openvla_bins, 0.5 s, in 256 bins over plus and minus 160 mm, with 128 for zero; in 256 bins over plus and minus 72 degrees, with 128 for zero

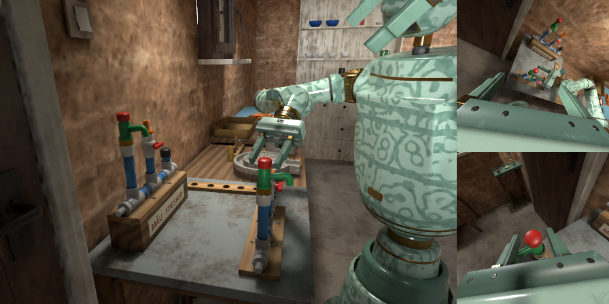R 86 19 647, -46 73 -51, -83 -16 53, 54. L 200 -180 409, -57 59 58, 12 -63 76, 110. Base. Camera 1242, -1 -95 -31

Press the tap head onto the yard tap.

132 88 142 128 128 128 126 128 128 128 128 128 128 255 128 128 128
